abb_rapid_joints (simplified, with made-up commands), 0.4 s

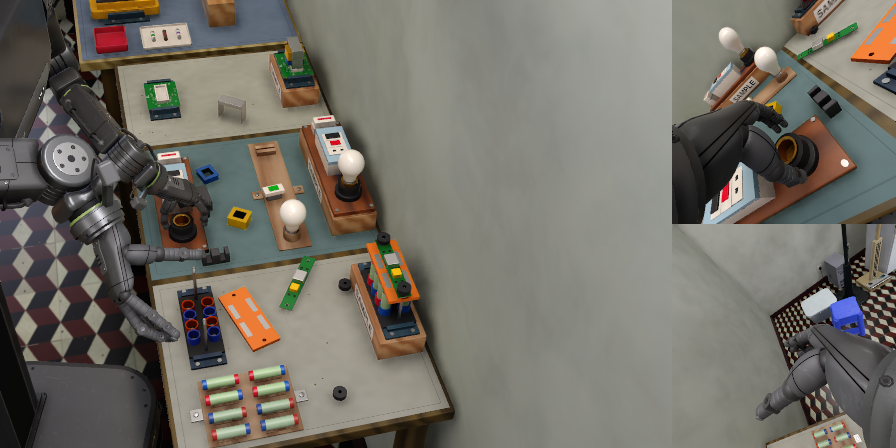R joints 23 128 -19 141 -121 64 15, 425 -429 529, 92 0 -39, -19 -88 -44, 81, tips 13 -10 103, 18 89 104, 3 90 105, -11 90 102, -24 88 86. L joints -12 33 -44 117 -22 -72 76, 320 159 45, 1 -1 -100, -95 -30 0, 63, tips 12 -1 104, 20 -77 106, 6 -77 106, -9 -34 55, -18 -32 50. Torso joints 884. Base. Camera 565 -1099 1339, 3 70 -71, 100 2 6
T_ROB_R: MoveAbsJ [23.0,127.5,-19.0,140.5,-120.7,63.9,15.4], v10, fine, tool0;
T_ROB_R: g_MoveTo 80.6;
T_ROB_R: Set_thumb [12.5,-10.4,103.3];
T_ROB_R: Set_index [17.8,89.0,104.3];
T_ROB_R: Set_middle [3.3,89.6,105.3];
T_ROB_R: Set_ring [-10.6,89.9,102.2];
T_ROB_R: Set_little [-23.6,87.9,85.8];
T_ROB_L: MoveAbsJ [-12.1,33.5,-44.4,117.0,-22.1,-71.8,76.2], v10, fine, tool0;
T_ROB_L: g_MoveTo 63.1;
T_ROB_L: Set_thumb [12.1,-1.3,104.1];
T_ROB_L: Set_index [20.3,-77.0,105.6];
T_ROB_L: Set_middle [5.5,-76.9,105.6];
T_ROB_L: Set_ring [-8.7,-33.5,55.4];
T_ROB_L: Set_little [-18.2,-32.4,50.1];
Set_torso [883.9];
Set_base [0.0,0.0,0.0];

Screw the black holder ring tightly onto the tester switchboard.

T_ROB_R: MoveAbsJ [22.7,127.5,-18.8,140.6,-120.8,64.0,15.6], v10, fine, tool0;
T_ROB_L: MoveAbsJ [-22.0,-2.1,-21.8,109.7,-46.4,-82.6,80.4], v400, fine, tool0;
T_ROB_L: g_MoveTo 62.6;
T_ROB_L: Set_thumb [12.1,-1.4,104.2];
T_ROB_L: Set_index [19.4,-76.1,105.6];
T_ROB_L: Set_middle [5.5,-77.0,105.6];
T_ROB_L: Set_ring [-8.7,-33.4,55.4];
T_ROB_L: Set_little [-17.9,-32.4,50.2];
